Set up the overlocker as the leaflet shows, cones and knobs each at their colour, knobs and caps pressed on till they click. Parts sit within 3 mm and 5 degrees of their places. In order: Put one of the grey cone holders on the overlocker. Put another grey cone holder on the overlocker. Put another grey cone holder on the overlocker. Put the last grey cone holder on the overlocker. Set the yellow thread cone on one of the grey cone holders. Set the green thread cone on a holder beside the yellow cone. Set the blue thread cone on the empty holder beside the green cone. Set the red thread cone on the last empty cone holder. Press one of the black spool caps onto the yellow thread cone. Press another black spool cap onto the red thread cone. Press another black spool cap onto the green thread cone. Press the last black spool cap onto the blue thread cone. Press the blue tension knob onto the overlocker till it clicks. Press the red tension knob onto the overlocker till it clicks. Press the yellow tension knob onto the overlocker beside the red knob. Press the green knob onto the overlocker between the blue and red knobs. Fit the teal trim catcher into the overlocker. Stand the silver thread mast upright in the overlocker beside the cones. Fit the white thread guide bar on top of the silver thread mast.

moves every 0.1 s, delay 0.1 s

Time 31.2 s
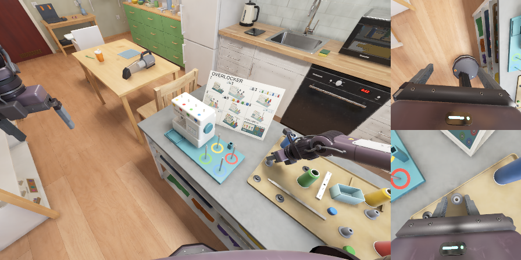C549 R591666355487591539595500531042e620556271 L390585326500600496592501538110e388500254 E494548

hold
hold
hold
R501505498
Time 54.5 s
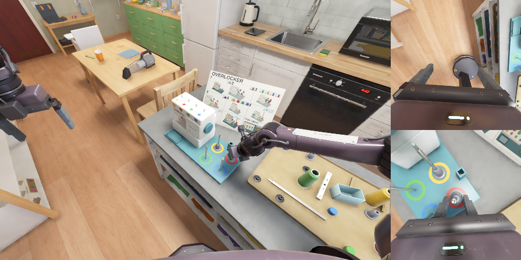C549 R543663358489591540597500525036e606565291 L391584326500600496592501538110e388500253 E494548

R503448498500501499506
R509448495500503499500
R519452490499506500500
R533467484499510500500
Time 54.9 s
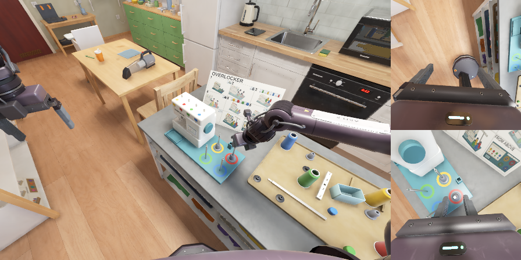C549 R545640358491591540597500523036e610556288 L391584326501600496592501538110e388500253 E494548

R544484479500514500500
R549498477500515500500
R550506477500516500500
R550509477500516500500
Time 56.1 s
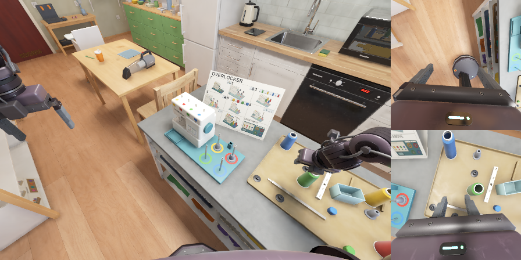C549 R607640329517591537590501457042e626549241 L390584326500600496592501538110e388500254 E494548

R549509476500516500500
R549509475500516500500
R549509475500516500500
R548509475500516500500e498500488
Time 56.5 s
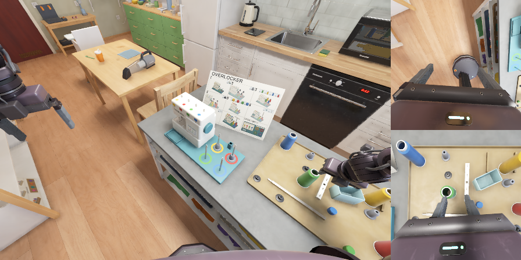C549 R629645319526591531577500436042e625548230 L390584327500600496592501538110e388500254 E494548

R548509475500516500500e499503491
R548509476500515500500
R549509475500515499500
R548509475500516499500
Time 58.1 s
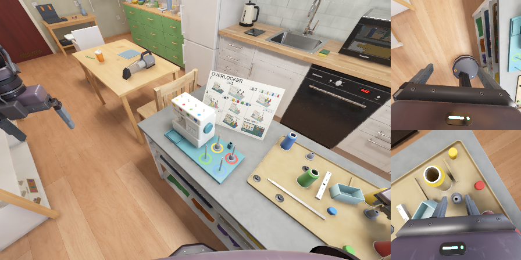C549 R678665294538592513532500405042e626551235 L390584327500600496592501538110e388500255 E494548

R497499500
hold
hold
hold
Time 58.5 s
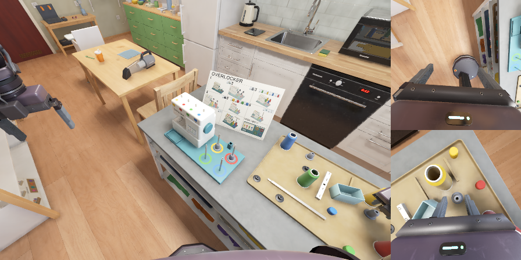C549 R677665294538592513532500405042e626551235 L390585327500600496592501538110e388500254 E494548

hold
R499506498
R499514497
R500518498501500499500
R499519499
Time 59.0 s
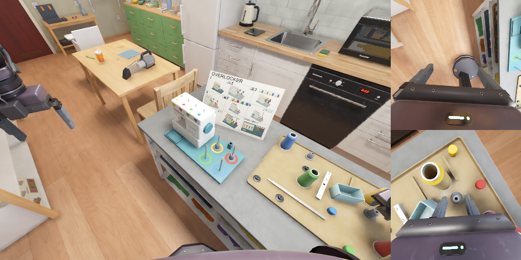C549 R677668294538592513532500405042e626551238 L390584327500600496592501538110e388500255 E494548

R498516499
R499511499500500500500
R499505498
hold
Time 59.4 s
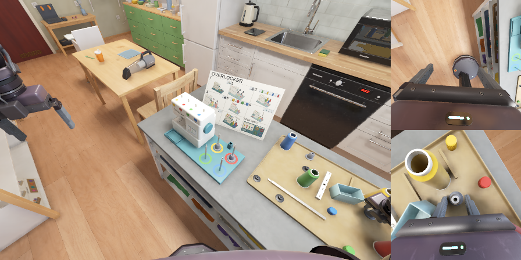C549 R677676293539591513532500405042e626553244 L390585327500600496592501538110e388500254 E494548

R499499499
R499499499500500500460
R499499499500500500460
R500499499500500500460
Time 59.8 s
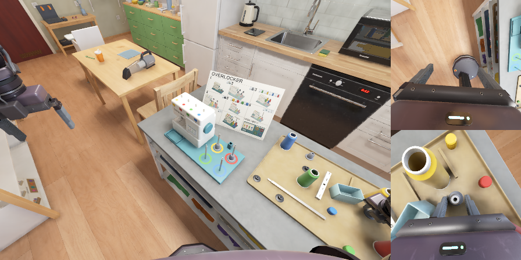C549 R677676293539591513532500405042e626553245 L390584327500600496592501538110e388500254 E494548

hold
R499499499500500500472
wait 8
R499499498
hold
hold
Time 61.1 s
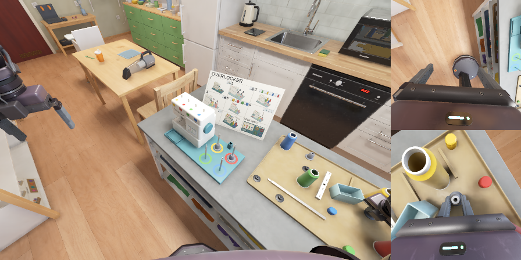C549 R677676293539591513531500405025e626553245 L390585327500600496592501538110e388500254 E494548

hold
R500487499
R500474499e501491480
R498460499e499487472 Le501498503
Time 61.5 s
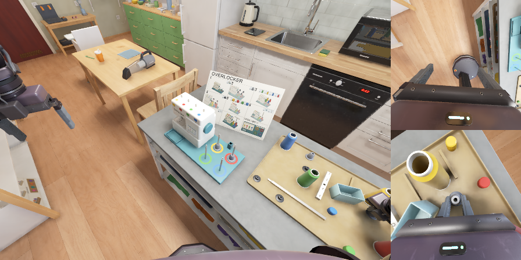C549 R678673293539591513532500405025e626552243 L390585327500600496592501538110e388500254 E494548

R494451501500499500500 Le500503502
R486449504500497500500
R476453509500495500500
R465465513500493500500
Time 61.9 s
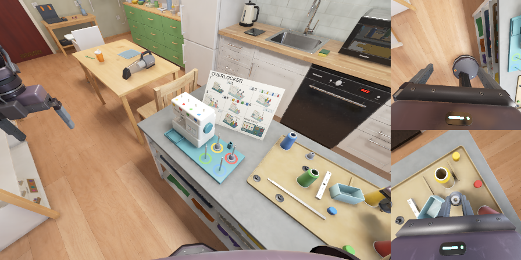C549 R673652295538591514535500406025e624547228 L390584327500600496592501538110e387501255 E494548

R455477517500491500500
R450488520500489500500
R449494520500489500500
R448496519500489500500
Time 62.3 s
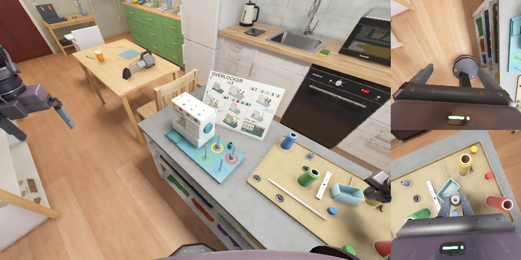C549 R654644303536591520548500412025e623544223 L390584327500600496592501538110e388501255 E494548

R447497519500489500500e503504512
R447497519500489500500e504507516
R448496520500489500500e503507519
R448497520500489501500
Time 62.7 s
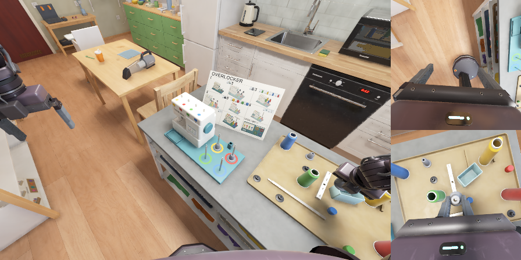C549 R631642312532591525562500422025e624546228 L390584327500600496592501538110e388501255 E494548

R448497519500489501500
R448497518500489500500
R448496519500489500500
R448496519500489500500
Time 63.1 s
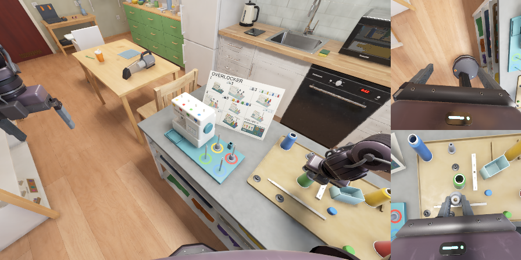C549 R608641321527591531575500433025e626549239 L390585327500600496592501538110e387501254 E494548

R448497519500489500500
R448497519500489500500
R448496519500490500500
R448496519500489500500
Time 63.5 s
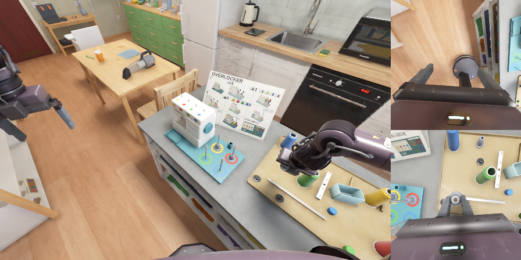C549 R585640330522591535585500447025e624553258 L390585326500600496592501538110e388501254 E494548

R448497518500489500500e480507549
R448496518500489500500e477505548
R448496519500489500500e474505546
R448497518500489501500e470500543
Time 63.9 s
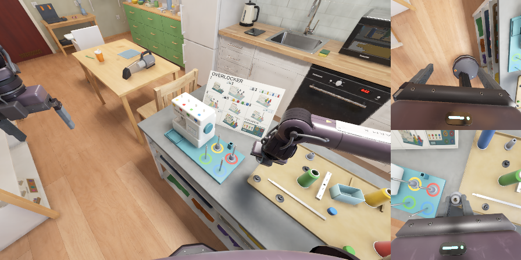C549 R562639339516591538593500462025e616557279 L390585326500600496592501538110e388501254 E494548

R448497518500489500500e465492543
R449495519501489500500e464489539
R448496518500489500500e462488536
R448497517500489500500e460490532
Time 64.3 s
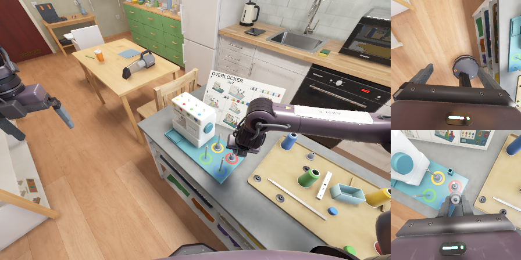C549 R539637348509591540598500478025e602554297 L391584326500600496592501538110e388500254 E494548

R449497518500489501500e461492526
R453500517500490501500e464501520
R458501515501491500500e466503517
R469506510501493500500
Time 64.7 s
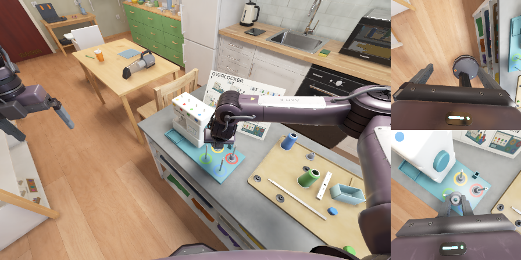C549 R517637356503592540600500494025e585552309 L391585326500600496592501538110e388501253 E494548

R482510505500496501500
R493507502500498501500
hold
R501499499
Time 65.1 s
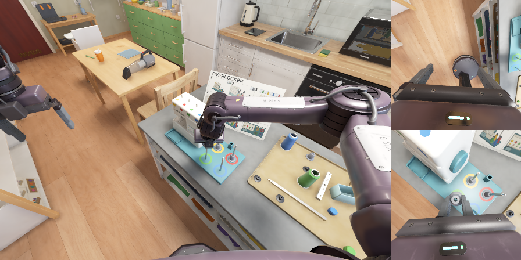C549 R509641359500591540600500500025e577553312 L391585326501600496592501538110e388501253 E494548

hold
hold
hold
R502499499
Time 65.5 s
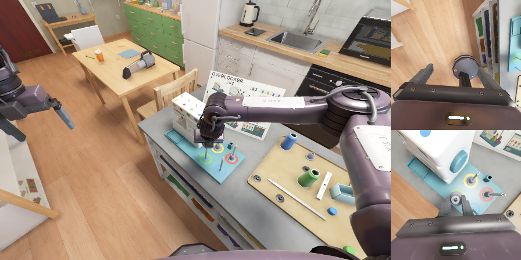C549 R509640359500591541600500500025e577553312 L391585326501600496592501538110e388501253 E494548

R503499499
hold
hold
hold
R501500499
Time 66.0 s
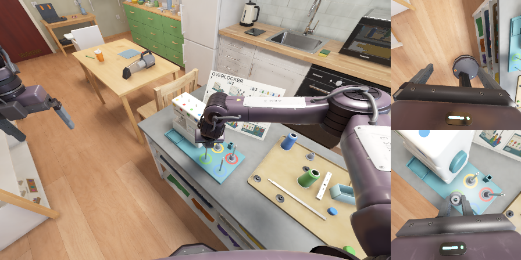C549 R510640359500591541600500500025e577553312 L391585326501600496592501538110e388501253 E494548

R501502499
R502504499
R502505499
R502505499
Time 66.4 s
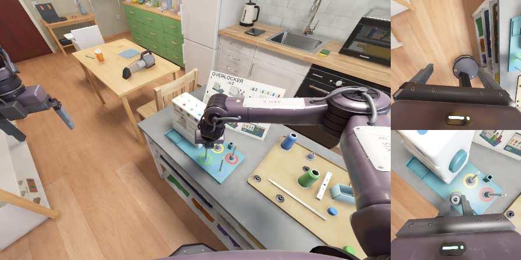C549 R510642359500591541600500500025e578554312 L391585326501600496592501538110e388501253 E494548

R501504499
R501504499
R501505499
R501505499
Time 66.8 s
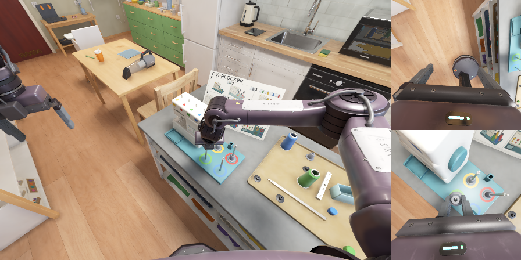C549 R510644359500591541600500500025e577555312 L391585326501600496592501538110e388501253 E494548

R501504499
R501504499
hold
hold
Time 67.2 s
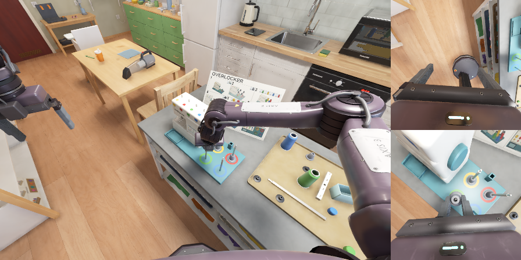C549 R510646359500591540600500500025e577556312 L391585326501600496592501538110e388501253 E494548

hold
R501509499
R501520499
R501528499
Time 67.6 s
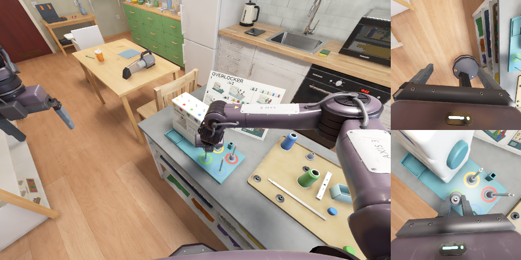C549 R510650359500591540600500500025e577557312 L391585326501600496592501538110e388501254 E494548

R501532499
R502533499
R501531499
R501526499
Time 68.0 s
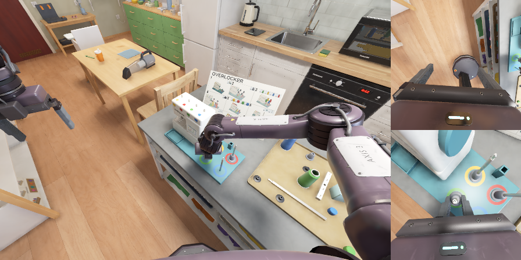C549 R510664359501591540600499500025e575564312 L391585326501600496592501538110e388501253 E494548

R501519499
R501513499
R501509499501500500511
hold
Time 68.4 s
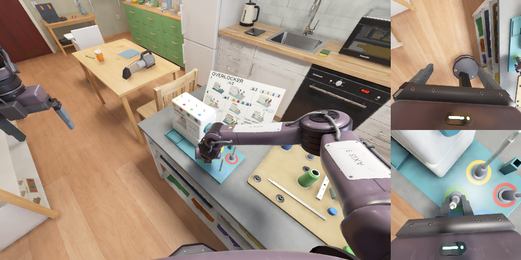C549 R510672359500591541600500500025e572569311 L391585326501600496592501538110e388501253 E494548

R501500499
hold
hold
hold
R501488499e500492502
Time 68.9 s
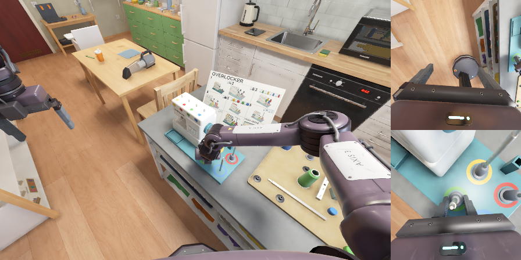C549 R510673359500591541600500500036e572570311 L391585326501600496592501538110e388501253 E494548

R501476499
R501464499
R501456498
R502450499
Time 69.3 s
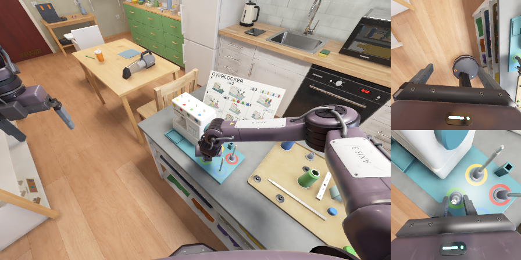C549 R510663359500591541600500500036e575565312 L391585326501600496592501538110e388501253 E494548

R505448500499500500506
R514449500499501500500
R525455500500503500500e521477493
R539471500500504500500e529482488
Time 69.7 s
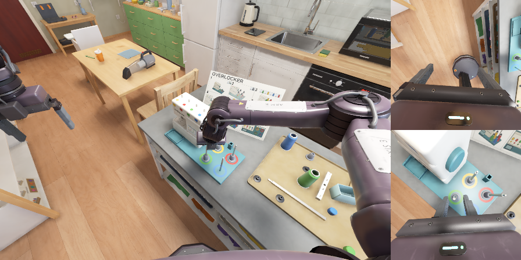C549 R513641359500591541600500499040e581555311 L391585326501600496592501538110e388501253 E494548

R550487501500505500500
R554501501500505500500
R555509501500505500500
R554512501500505500500
